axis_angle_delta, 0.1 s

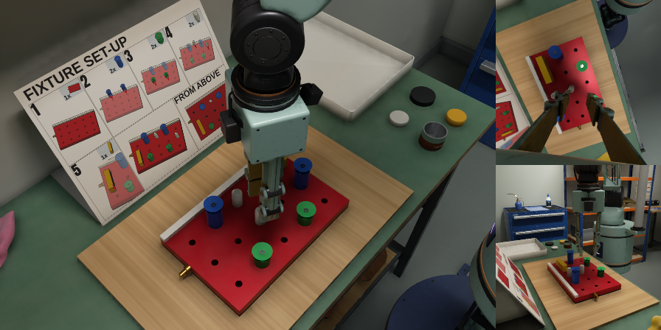R 449 408 149, 0 1 -100, -88 47 1, 45. Camera 129 766 823, 45 -45 -77, -72 -69 -1

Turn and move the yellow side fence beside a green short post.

position: 3.5 -4.1 -0.5; rotation: -0.06 -0.06 1.00 9.0
